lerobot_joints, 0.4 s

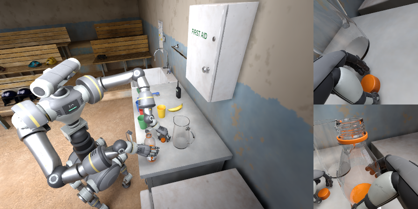R joints 62 14 -61 90 -136 48 -111, 611 152 120, -12 71 -70, 98 17 0, 81, tips 13 -9 104, 18 87 105, 3 88 105, -10 88 102, -24 87 86. L joints -59 137 25 103 37 -39 116, 597 312 15, 0 -1 -100, -94 -34 1, 44, tips 13 -14 104, 19 -70 105, 5 -70 105, -8 -34 55, -18 -33 50. Torso joints 251. Camera 993 -264 820, -49 66 -57, 83 56 -7
{"right_j1.pos": 62.3, "right_j2.pos": 14.3, "right_j3.pos": -61.4, "right_j4.pos": 89.5, "right_j5.pos": -136.2, "right_j6.pos": 48.0, "right_j7.pos": -110.7, "right_grip.pos": 100, "right_thumb_x.pos": 12.5, "right_thumb_y.pos": -8.7, "right_thumb_z.pos": 103.8, "right_index_x.pos": 17.7, "right_index_y.pos": 87.3, "right_index_z.pos": 104.9, "right_middle_x.pos": 3.3, "right_middle_y.pos": 87.7, "right_middle_z.pos": 105.3, "right_ring_x.pos": -10.5, "right_ring_y.pos": 87.9, "right_ring_z.pos": 102.2, "right_little_x.pos": -23.7, "right_little_y.pos": 86.8, "right_little_z.pos": 86.4, "left_j1.pos": -59.5, "left_j2.pos": 137.3, "left_j3.pos": 24.9, "left_j4.pos": 102.5, "left_j5.pos": 37.4, "left_j6.pos": -38.9, "left_j7.pos": 116.3, "left_grip.pos": 54, "left_thumb_x.pos": 12.7, "left_thumb_y.pos": -14.1, "left_thumb_z.pos": 104.3, "left_index_x.pos": 19.4, "left_index_y.pos": -70.1, "left_index_z.pos": 105.4, "left_middle_x.pos": 5.1, "left_middle_y.pos": -70.4, "left_middle_z.pos": 105.2, "left_ring_x.pos": -8.5, "left_ring_y.pos": -33.9, "left_ring_z.pos": 54.8, "left_little_x.pos": -17.8, "left_little_y.pos": -32.8, "left_little_z.pos": 49.6, "t1.pos": 251.4}

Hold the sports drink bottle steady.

{"right_j1.pos": 62.0, "right_j2.pos": 13.7, "right_j3.pos": -61.6, "right_j4.pos": 89.3, "right_j5.pos": -137.0, "right_j6.pos": 47.9, "right_j7.pos": -110.2, "right_grip.pos": 100, "right_thumb_x.pos": 12.6, "right_thumb_y.pos": -8.4, "right_thumb_z.pos": 104.1, "right_index_x.pos": 17.7, "right_index_y.pos": 87.7, "right_index_z.pos": 104.9, "right_middle_x.pos": 3.3, "right_middle_y.pos": 87.9, "right_middle_z.pos": 105.3, "right_ring_x.pos": -10.5, "right_ring_y.pos": 87.9, "right_ring_z.pos": 102.2, "right_little_x.pos": -23.7, "right_little_y.pos": 86.9, "right_little_z.pos": 86.8, "left_j1.pos": -59.6, "left_j2.pos": 137.2, "left_j3.pos": 25.0, "left_j4.pos": 102.5, "left_j5.pos": 37.3, "left_j6.pos": -39.0, "left_j7.pos": 116.3, "left_grip.pos": 60, "left_thumb_x.pos": 12.6, "left_thumb_y.pos": -8.6, "left_thumb_z.pos": 104.2, "left_index_x.pos": 19.9, "left_index_y.pos": -69.2, "left_index_z.pos": 105.3, "left_middle_x.pos": 5.1, "left_middle_y.pos": -70.2, "left_middle_z.pos": 105.2, "left_ring_x.pos": -8.5, "left_ring_y.pos": -34.4, "left_ring_z.pos": 55.8, "left_little_x.pos": -18.1, "left_little_y.pos": -32.7, "left_little_z.pos": 50.5, "t1.pos": 251.4}
